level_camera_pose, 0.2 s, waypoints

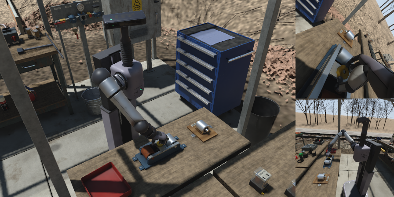R 23 946 872, 0 100 -1, 96 0 29, 19, tips 14 16 91, 14 59 92, 5 38 53, -8 36 47. Base. Camera 1870, -3 59 81, 100 4 0
R506736468500600499596500529019t500500500i500500500m500500500r500500500 B500500500

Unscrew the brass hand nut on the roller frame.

R506737468500600499559500581004t500513495i503487495
